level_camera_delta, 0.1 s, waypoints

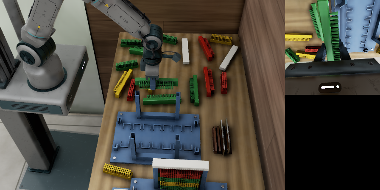R 2 933 882, -1 100 1, -7 1 -100, 33. Base. Camera 1928, -3 75 66, 100 4 0

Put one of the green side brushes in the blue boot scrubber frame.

R503508467499500499467 B500500500
